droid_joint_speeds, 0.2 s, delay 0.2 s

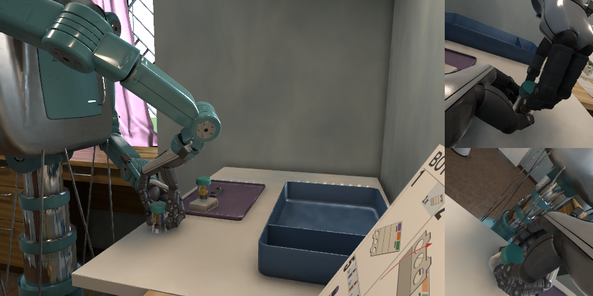R joints 76 -1 -121 47 -52 81 43, 385 -56 65, -1 1 -100, -100 7 1, 30, tips 15 22 124, 24 68 125, 6 66 125. L joints -4 1 -33 79 11 -3 58, 386 -55 25, 23 -85 -46, -96 -26 0, 25, tips 16 -26 124, 22 -66 126, 5 -67 125. Torso joints 400. Base. Camera 754 -732 326, -30 94 -17, 95 30 0

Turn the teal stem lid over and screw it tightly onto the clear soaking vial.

[0.11, 0.72, -0.08, 1.08, 0.07, -1.55, 1.65, 0.85, 0.000, 0.000, 0.000, 0.000, 0.000, 0.000, 0.000, 0.000, 0.000, 0.00, 0.00, 0.00, 0.00, 0.00, 0.00, 0.00, 0.89, 0.000, 0.000, 0.000, -0.005, 0.007, -0.005, 0.000, 0.000, 0.000, 0.000, 0.000, 0.000, 0.00]
